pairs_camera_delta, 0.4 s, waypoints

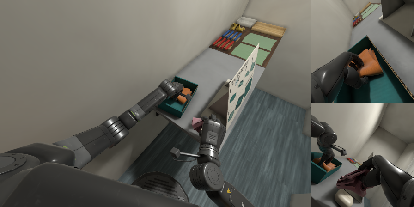R 212 80 529, 28 -15 95, 25 -94 -22, 2, tips 12 40 123, 27 54 126, 3 59 127, -13 52 122, -27 51 109. L 140 -46 797, 9 49 86, -51 77 -39, 39, tips 14 -22 124, 21 -76 124, 4 -76 124, -12 -73 122, -28 -74 110. Base. Head 14 52. Camera 1432, 0 -61 -79

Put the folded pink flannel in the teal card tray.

R: position x=+0 y=+0 z=+0 grip=-2 thumb thumb_x=+7 thumb_y=+33 thumb_z=-17 index index_x=-8 index_y=-18 index_z=-9 middle middle_x=+2 middle_y=-12 middle_z=-6 ring ring_x=+0 ring_y=-2 ring_z=-1 little little_x=+0 little_y=+0 little_z=+0 | L: position x=-1 y=+2 z=+0 rotation rx=-1.6 ry=-0.7 rz=+0.5 grip=+14 thumb thumb_x=+0 thumb_y=+7 thumb_z=+0 index index_x=+0 index_y=-7 index_z=+1 middle middle_x=-1 middle_y=-9 middle_z=+1 ring ring_x=+0 ring_y=-5 ring_z=+0 little little_x=+0 little_y=-8 little_z=+0 | base forward=+0 left=+0 turn_left=+0.0
